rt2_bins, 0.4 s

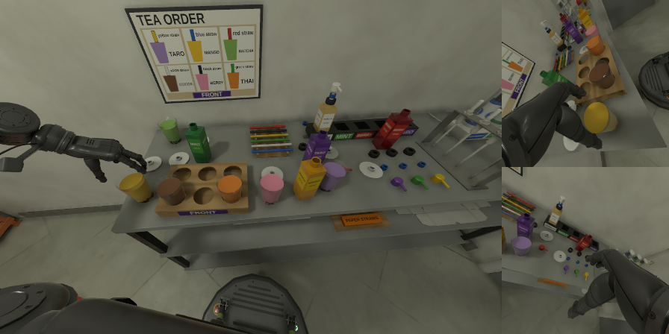R 381 -430 366, 0 0 -100, 100 0 0, 96, tips 15 -12 123, 21 106 124, 4 106 125, -13 107 122, -28 104 102. L 349 454 138, 1 0 -100, -50 87 -1, 96, tips 15 9 124, 24 -102 125, 6 -102 126, -10 -40 66, -21 -39 60. Base. Head 10 45. Camera 110 15 532, 64 12 -76, 17 -98 -1

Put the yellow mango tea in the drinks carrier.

0 128 128 128 128 128 128 0 128 128 128 128 128 128 128 128 128 128 128 128 128 128 128 129 128 126 128 128 128 0 128 128 128 128 128 128 128 128 128 128 128 128 128 128 128 128 128 128 128 128
